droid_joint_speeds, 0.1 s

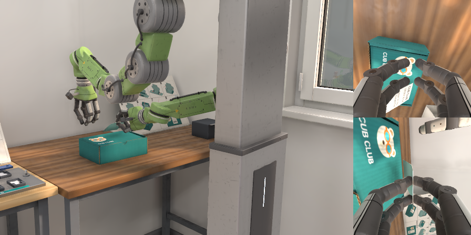R joints -43 -52 78 50 87 57 -102, 511 -47 947, 94 -12 -31, 30 -4 95, 0, tips 18 -5 146, 18 6 146, -18 6 146, -18 -5 145. L joints -12 21 27 63 57 -136 -112, 593 66 957, 5 -11 -99, 100 5 5, 8, tips 18 12 146, 18 -12 146, -18 -11 146, -18 12 147. Torso joints 784. Base. Camera -735 1075 1324, 63 -75 -21, -76 -65 2

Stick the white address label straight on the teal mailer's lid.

[0.06, 0.03, -0.02, -0.02, 0.01, -0.07, 0.02, 1.00, 0.000, 0.000, 0.000, 0.000, 0.000, 0.000, 0.000, 0.000, 0.000, 0.000, 0.000, 0.000, 0.00, 0.00, 0.00, 0.00, 0.00, 0.00, 0.00, 0.93, 0.000, 0.000, 0.000, 0.000, 0.000, 0.000, 0.000, 0.000, 0.000, 0.000, 0.000, 0.000, 0.000, 0.000, 0.000, 0.00]
